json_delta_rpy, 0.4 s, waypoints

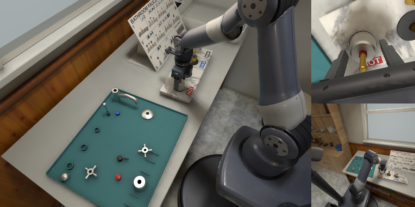R 475 -181 77, 0 0 -100, 1 -100 0, 65. Base. Camera 250 404 749, 31 -50 -81, -86 -51 -2

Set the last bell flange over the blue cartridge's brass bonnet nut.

{"arm": {"position": {"x": -1.3, "y": 4.9, "z": 50.3}, "rotation": {"roll": 0.5, "pitch": -0.7, "yaw": -0.5}}}
